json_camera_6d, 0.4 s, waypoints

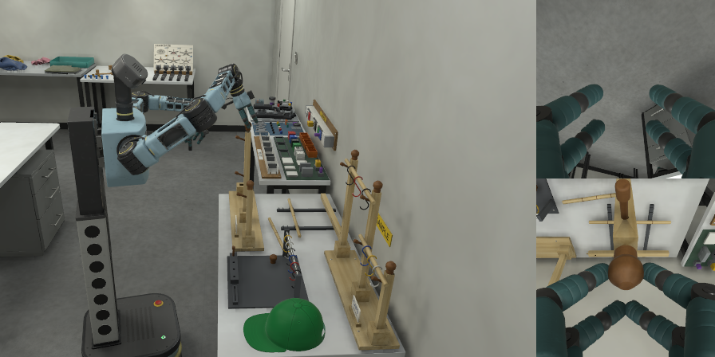R -67 -233 1898, 39 81 44, -11 -43 90, 24, tips 19 -20 130, 19 20 131, -19 6 127, -19 -7 127. L -404 -199 2448, -30 75 59, -68 27 -68, 39, tips 19 28 130, 19 -27 131, -19 -27 131, -19 28 131. Base. Camera 1060, 5 -91 -42
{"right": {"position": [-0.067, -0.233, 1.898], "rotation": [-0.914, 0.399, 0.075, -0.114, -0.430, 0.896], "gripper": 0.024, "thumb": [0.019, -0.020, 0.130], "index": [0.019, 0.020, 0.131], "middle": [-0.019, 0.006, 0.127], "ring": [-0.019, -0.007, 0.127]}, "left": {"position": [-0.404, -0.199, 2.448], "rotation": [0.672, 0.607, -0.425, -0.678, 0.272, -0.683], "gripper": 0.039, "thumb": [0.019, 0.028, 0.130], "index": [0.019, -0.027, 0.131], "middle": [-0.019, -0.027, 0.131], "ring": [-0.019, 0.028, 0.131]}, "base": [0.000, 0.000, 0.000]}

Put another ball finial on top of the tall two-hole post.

{"right": {"position": [-0.067, -0.227, 1.900], "rotation": [-0.914, 0.398, 0.075, -0.114, -0.430, 0.896], "gripper": 0.009, "thumb": [0.019, -0.008, 0.126], "index": [0.019, 0.001, 0.124], "middle": [-0.019, 0.002, 0.125], "ring": [-0.019, -0.003, 0.125]}, "left": {"position": [-0.404, -0.199, 2.448], "rotation": [0.672, 0.606, -0.425, -0.678, 0.271, -0.684], "gripper": 0.039, "thumb": [0.019, 0.028, 0.130], "index": [0.019, -0.027, 0.131], "middle": [-0.019, -0.028, 0.130], "ring": [-0.019, 0.027, 0.131]}, "base": [0.000, 0.000, 0.000]}
